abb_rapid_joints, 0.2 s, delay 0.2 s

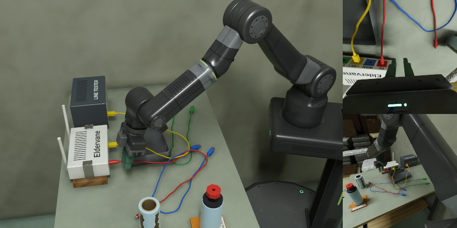R joints -40 56 61 -3 47 9, 636 389 98, 24 15 -96, -54 84 0, 20. Torso joints 480. Base. Camera 345 1195 939, 14 -78 -61, -98 -18 0
MoveAbsJ [-40.0,56.3,61.1,-3.0,46.5,9.1], vmax, fine, tool0;
g_MoveTo 19.6;
Set_torso [480.5];
Set_base [0.0,0.0,0.0];

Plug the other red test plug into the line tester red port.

MoveAbsJ [-46.0,55.1,64.6,5.7,36.9,-12.6], vmax, fine, tool0;
Set_base [-0.1,0.0,0.0];
